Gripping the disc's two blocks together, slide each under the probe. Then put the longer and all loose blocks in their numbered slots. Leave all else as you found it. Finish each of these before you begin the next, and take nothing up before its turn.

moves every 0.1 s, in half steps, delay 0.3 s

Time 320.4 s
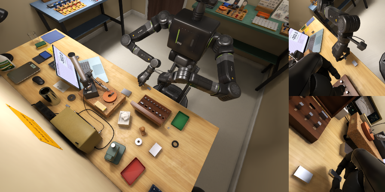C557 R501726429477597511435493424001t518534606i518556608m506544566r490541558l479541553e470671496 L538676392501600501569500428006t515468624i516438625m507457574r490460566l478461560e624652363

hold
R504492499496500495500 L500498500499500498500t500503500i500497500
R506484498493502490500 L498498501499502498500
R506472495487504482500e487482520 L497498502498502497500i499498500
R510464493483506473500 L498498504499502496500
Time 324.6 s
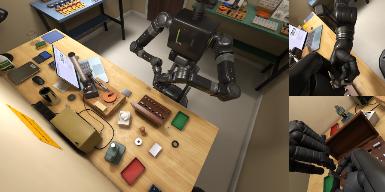C557 R541690393568520429427530439001t517534606i518556608m507544567r490541559l478541554e488694507 L538681393502600497571496430010t515471624i515436625m507457574r490460566l478461560e625653363

L501502502t500495500i501505500
Lt500496500i500504500e502494499
L501500502t500496500i500504500
L500500500t500499500i500501500
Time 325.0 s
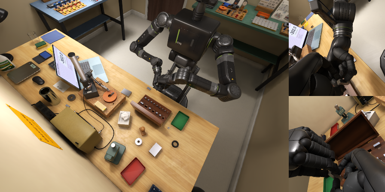C557 R541690393568520429427530439001t517534606i518556608m507544567r490541559l478541554e488694507 L539683393502600497572497431004t515467624i516439625m507457574r490460566l478461560e626654364

Lt500496498i501504498m500500499r500500499
Lt501491497i502509497m500500497r500500497l501500498
L501498502t501489496i502511496
Lm500500497r500500497l501500497
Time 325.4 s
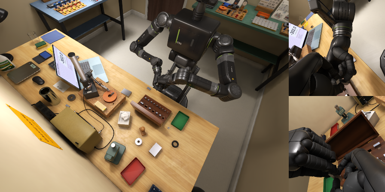C557 R541690393568520429427530439001t517534606i518557608m507544567r490541559l478541554e488694507 L539684393502600497572497431000t515464625i516442626m507457574r490460566l478461560e627654364

Lm500500497r500500497
Rt500501500i500498499 Lm500500497r500500497l501500498
R500498500501500502500t500501500i500499500 Lm500500497r500500497l500500498
Rt500499500i500501500
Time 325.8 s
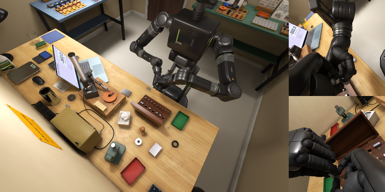C557 R541690393568520429427530439001t517534606i518556608m507544567r490541559l478541554e488694507 L539684393502600497572497431000t515462624i517443625m507456571r490460563l479461557e627654364

R501498502501500502500t500498500i500502500 Lm500500497r500499497l500500498
R501498502502498503500t500497500i500503500
Rt500497500i499503500 Lm500500497l500499498
R500498503502498503500t500494501i499508500m500499503r500500502l500500502 Lr499499498
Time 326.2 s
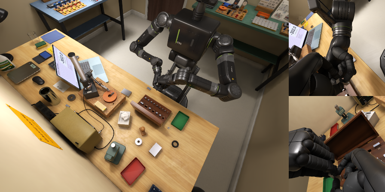C557 R541690393568521429427530439002t516534607i518557608m507544567r490541559l478541554e487693506 L539684393502600497572497431000t515462624i517443625m507456568r490460560l479460555e627654364

Rt500497500m500499505r500499504l501498503
R501498502504500502500t501499500m500500505r500499505l501498503 L502500499500498500500m500499498r500499499l500499499
Ri500501499m500500504r500499503l500499503 L501502494499492498500
R495496506r500500502l500500503 L502508486499482498500
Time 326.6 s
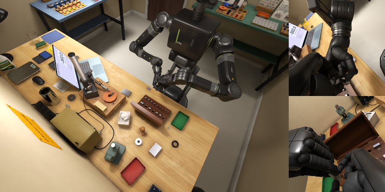C557 R541690393568523430427530439007t516530606i518561608m507544567r490541560l478541554e487693506 L539684393502600497572497431000t515462624i517443625m507456565r490459557l479460553e627654364

R483492518l500500502 L502512476499472498500r500498499
R471490531502498506500t500496500i500504500r500500501 L503518468500466497500
R465490541508496514500i499504500 L503518463499462496500
R463496540514492522500e447442522 L504520462499460496500
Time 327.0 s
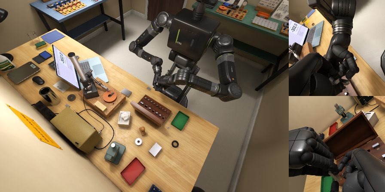C557 R541690393568525431427531439012t517528607i518566607m507543574r490540565l479539558e486692505 L539685392502600497576496435000t515462624i517443625m507455562r490458556l478459551e628654364

R467502537519490529500e448438507 L503520463499460496500
R472508533522490533500 L503522463499460496500
R475516531522490536500 L503522463499460496500
R479518528523490538500 L504522462498458497500
